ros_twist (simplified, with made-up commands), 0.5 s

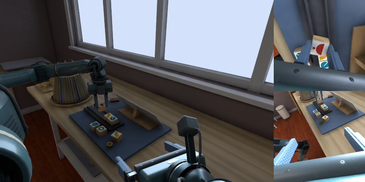R 332 -307 224, 27 88 -40, 95 -31 -2, 110. L 499 161 93, 0 0 -100, 92 -40 0, 35. Base. Camera 128 -500 502, 62 67 -41, 74 -68 0

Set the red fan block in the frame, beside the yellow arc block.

right_twist: {linear: {x: 0.000, y: 0.000, z: 0.000}, angular: {x: 0.00, y: 0.00, z: 0.00}}
right_gripper: {position: 0.110}
left_twist: {linear: {x: 0.009, y: -0.005, z: -0.001}, angular: {x: 0.00, y: 0.01, z: -1.23}}
left_gripper: {position: 0.000}
cmd_vel: {linear: {x: 0.000, y: 0.000}, angular: {z: 0.000}}
